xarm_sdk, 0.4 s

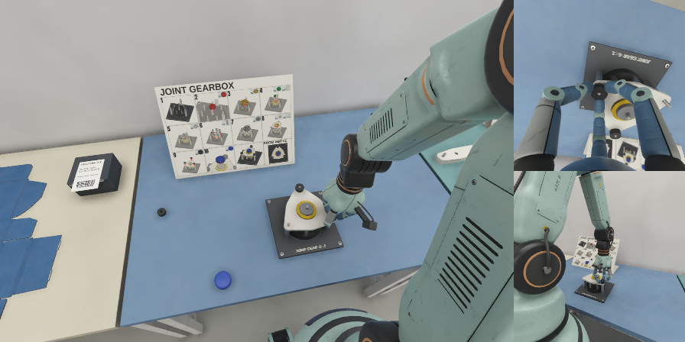R 303 -58 98, -1 0 -100, 30 96 0, 20, tips 0 -18 146, 15 9 147, -16 9 146. Base. Camera 43 197 700, 59 -11 -80, -18 -98 0
arm.set_servo_cartesian([303.3, -58.5, 97.7, -179.8, -0.5, 162.7])
arm.set_gripper_position(121)
arm.move_thumb(0.0, -18.1, 145.9)
arm.move_index(15.4, 8.7, 146.5)
arm.move_middle(-16.1, 9.1, 146.4)
base.move(0.0, 0.0, 0.0)

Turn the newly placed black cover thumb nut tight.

arm.set_servo_cartesian([303.3, -59.1, 97.6, -179.8, -0.4, 111.8])
arm.set_gripper_position(31)
arm.move_thumb(0.0, -10.9, 142.9)
arm.move_index(1.5, 1.8, 139.8)
arm.move_middle(-3.6, 1.0, 139.7)
base.move(0.2, -0.1, 0.0)
